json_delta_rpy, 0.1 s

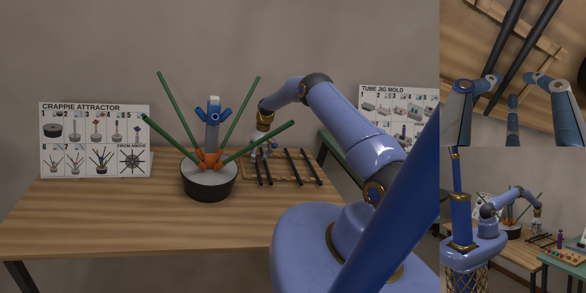R 666 22 62, 0 1 -100, 17 98 1, 39, tips 0 -27 146, 24 14 147, -24 14 146. Base. Camera -218 419 704, 82 -20 -53, -19 -98 8

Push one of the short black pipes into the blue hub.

{"arm": {"position": {"x": 0.4, "y": 0.5, "z": -10.1}}}
